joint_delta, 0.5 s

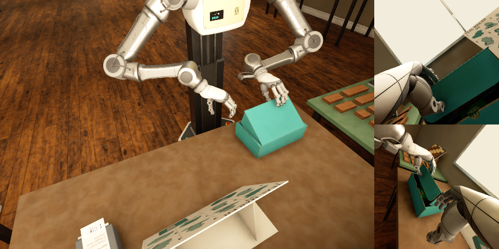R joints 6 55 -44 136 29 -49 17, 439 -171 951, 11 13 -98, 65 74 17, 69, tips 12 8 134, 25 94 135, 7 94 136, -12 94 131. L joints 32 33 -91 115 -42 -96 102, 491 71 946, 59 5 -81, -80 -5 -59, 42, tips 14 -21 134, 26 -80 135, 7 -80 135, -11 -80 132. Torso joints 866. Base. Camera 1080 -537 1595, -68 21 -70, 37 93 -8

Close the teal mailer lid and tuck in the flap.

R500500500501500500500499t500500500i500500500m500500500r499501499 L478494483474485508527499t500500500i500501500m500501500r500500500
